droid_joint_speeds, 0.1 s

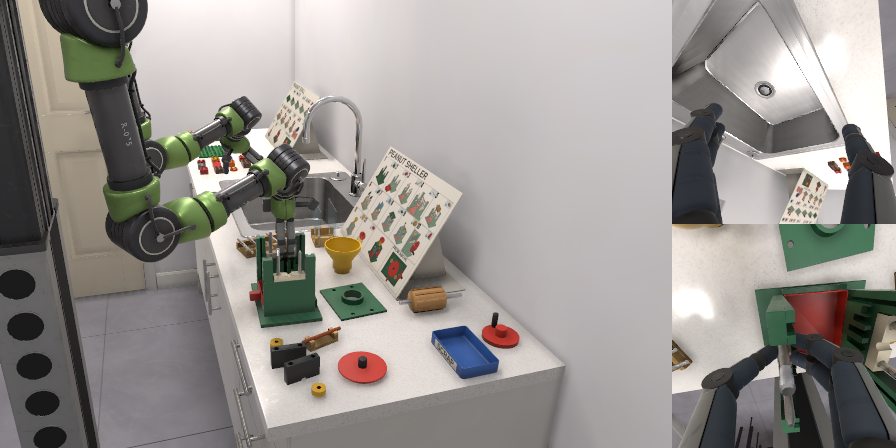R joints -27 0 104 31 -84 123, 423 8 114, -1 -6 -100, -7 -100 6, 10, tips 0 -14 144, 12 13 146, -12 13 146. L joints 30 1 105 -42 -97 -69, 433 519 149, 32 27 -91, -76 65 -7, 126, tips 0 75 145, 12 -74 147, -12 -74 147. Torso joints 839. Base. Camera 124 -1182 709, 31 86 -39, 94 -33 3

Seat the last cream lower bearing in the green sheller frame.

[0.00, 0.00, 0.00, 0.00, 0.00, 0.00, 1.00, 0.000, -0.080, 0.030, 0.000, 0.080, 0.030, 0.000, 0.080, 0.030, -0.13, -0.16, 0.19, -0.17, 0.32, -0.69, 0.12, 0.000, -0.030, 0.000, 0.000, 0.030, 0.000, 0.000, 0.030, 0.000, 0.000, 0.000, 0.000, 0.00]
